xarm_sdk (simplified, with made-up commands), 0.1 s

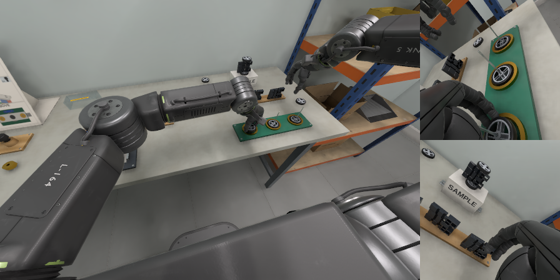R 507 -437 929, 0 0 -100, 98 -19 0, 47, tips 13 10 105, 20 70 106, 5 69 105, -8 34 56, -17 33 50. L 443 -267 828, 0 0 -100, -48 87 0, 38, tips 12 -8 104, 20 -59 106, 5 -59 105, -9 -36 47, -18 -35 43. Base. Camera 125 -21 1222, 59 -15 -80, -25 -97 0
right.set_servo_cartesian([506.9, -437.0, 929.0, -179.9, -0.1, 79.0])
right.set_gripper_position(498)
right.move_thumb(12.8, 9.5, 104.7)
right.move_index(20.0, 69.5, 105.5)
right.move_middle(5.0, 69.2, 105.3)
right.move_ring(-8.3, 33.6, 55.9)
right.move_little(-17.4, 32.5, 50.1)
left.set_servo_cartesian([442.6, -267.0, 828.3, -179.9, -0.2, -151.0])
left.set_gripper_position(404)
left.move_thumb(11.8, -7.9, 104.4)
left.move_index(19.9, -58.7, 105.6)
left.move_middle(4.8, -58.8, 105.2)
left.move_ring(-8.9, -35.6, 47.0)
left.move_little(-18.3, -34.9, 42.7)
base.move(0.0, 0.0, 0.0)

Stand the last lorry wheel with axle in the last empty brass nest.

right.set_servo_cartesian([539.0, -413.9, 913.9, -179.8, -0.1, 80.0])
right.set_gripper_position(500)
right.move_thumb(12.7, 9.7, 104.7)
right.move_index(20.0, 69.3, 105.5)
right.move_middle(5.0, 68.8, 105.3)
right.move_ring(-8.4, 33.0, 55.5)
right.move_little(-17.8, 32.6, 49.6)
left.set_servo_cartesian([443.0, -266.5, 828.5, -180.0, -0.2, -150.2])
left.set_gripper_position(425)
left.move_thumb(11.9, -7.5, 104.2)
left.move_index(19.9, -60.7, 105.7)
left.move_middle(4.8, -59.6, 105.0)
left.move_ring(-9.1, -35.8, 46.8)
left.move_little(-18.0, -34.9, 42.7)
base.move(0.2, -0.2, 0.0)
